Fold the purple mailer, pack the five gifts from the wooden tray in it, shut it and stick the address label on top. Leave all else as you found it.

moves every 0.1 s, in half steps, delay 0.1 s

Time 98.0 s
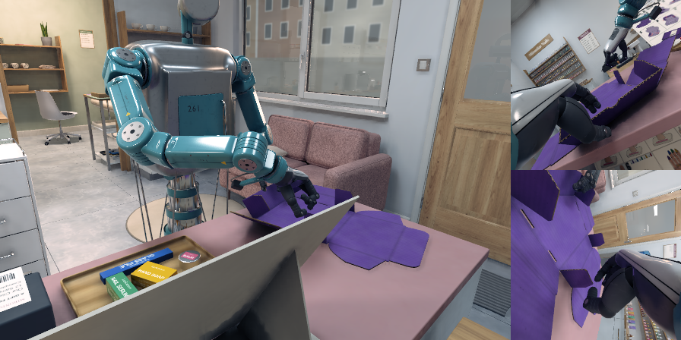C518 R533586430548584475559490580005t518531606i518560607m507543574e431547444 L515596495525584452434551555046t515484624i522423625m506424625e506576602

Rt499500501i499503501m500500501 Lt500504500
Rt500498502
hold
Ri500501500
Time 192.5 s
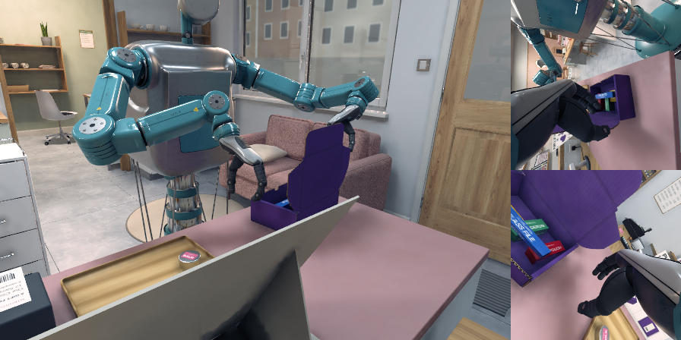C518 R491576436491598485582499442061t515508624i521585626m504585626e410544435 L568562499509582443599496511036t515479624i521427625m504427625e551532584

R427504413489494506500
R426504415491494507500
R428506416490496509500
R429510418488496508500
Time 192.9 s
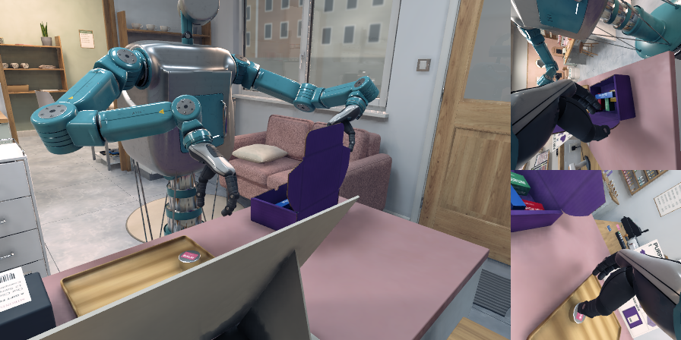C518 R473577414485596476584500446061t515508624i521585626m504585626e387535431 L568562499509582443599496511036t515479624i521427625m504427625e551532584

R444522435489494506500
R467538463491494507500
R488538487493496506500
R499520497
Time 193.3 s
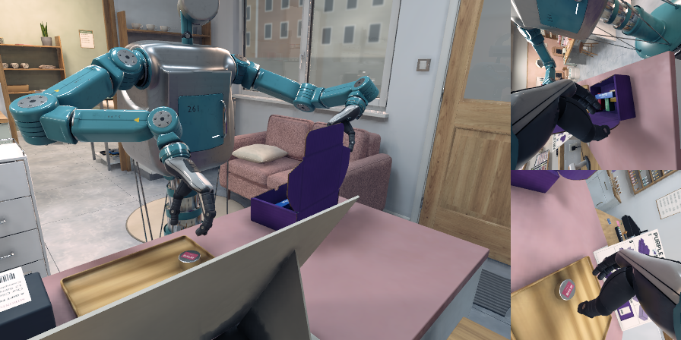C518 R465583405482593469587500450061t515508624i521585626m504585626e380532432 L568562499509582443599496511036t515479624i521427625m504427625e551532584

R500504500497500501500
hold
hold
R500526500t500495500i500506500m500505500
